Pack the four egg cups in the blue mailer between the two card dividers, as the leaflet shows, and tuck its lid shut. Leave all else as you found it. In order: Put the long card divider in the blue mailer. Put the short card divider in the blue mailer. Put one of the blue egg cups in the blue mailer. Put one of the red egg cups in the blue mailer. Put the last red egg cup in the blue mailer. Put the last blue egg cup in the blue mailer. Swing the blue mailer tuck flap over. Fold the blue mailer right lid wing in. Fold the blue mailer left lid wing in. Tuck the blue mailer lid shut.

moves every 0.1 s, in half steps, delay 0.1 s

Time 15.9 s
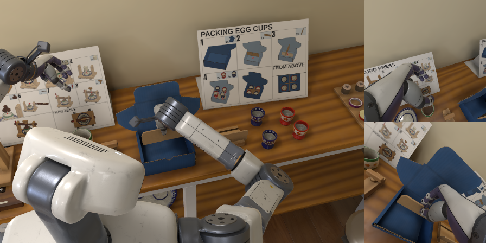C548 R476731447499600505480495598000t515539624i524552625m507553625r490543556l478542551e548711377 L406685461549587511522500402050t515486625i524421626m506421625r490460566l478460560e341683374

R502564500
R500554500
R500538500
R500532500
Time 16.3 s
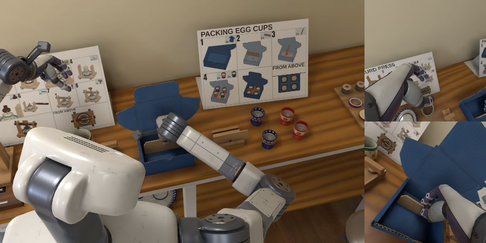C548 R477744447498600507481493598000t515539624i524552625m507553625r490543556l478542551e549716372 L406685461549587511522500402050t515486625i524421626m506421625r490460566l478460560e341683374

R500530500
R500520500
hold
hold
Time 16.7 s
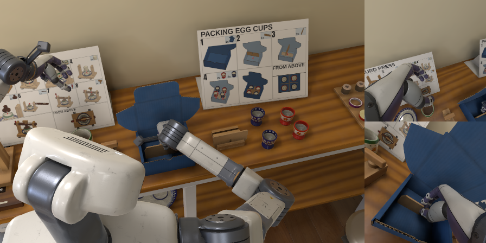C548 R476750447498600507481493598000t515539624i524552625m507553625r490543556l478542551e549718371 L406685461549587511522500402050t515486625i524421626m506421625r490460566l478460560e341683374

Rt502515494i497493497m499493496
Rt501505498i499498499m500498499
Rt500499500i500501500m500501500
Rt500497500i501503500m500503500
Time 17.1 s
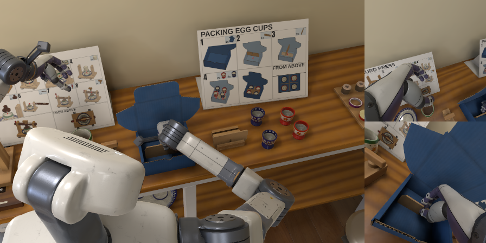C548 R477750447498600507481493598000t515538624i524553626m507553625r490543556l478542551e549718371 L406685461549587511522500402050t515486625i524421626m506421625r490460566l478460560e341683374

Rt500495500i501505500m500505500
Rt500492500i500510500m500510500r500498504l501498503
Rt500495500i499508500m500507500r500499503l500499503
Rt500498500i499504500m499504500r500498506l501498505
